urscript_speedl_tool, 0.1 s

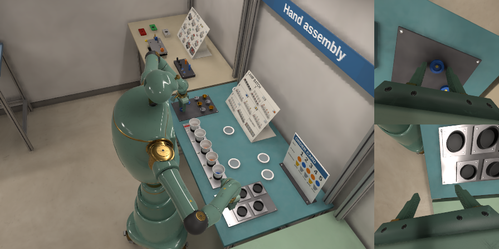R 213 1393 715, -1 100 0, 89 1 45, 85. L -13 1519 1576, 0 100 0, -47 0 88, 47. Base. Camera 1547, 1 73 68, 100 -2 0

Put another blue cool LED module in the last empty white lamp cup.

speedl(in_tool([0.000, 0.000, 0.000, 0.00, 0.00, 0.00]), a=5) # right
rq_move(58) # right
speedl(in_tool([0.002, -0.002, 0.003, 0.00, 0.00, 0.00]), a=5) # left
rq_move(145) # left
set_base([0.000, 0.000, 0.00])
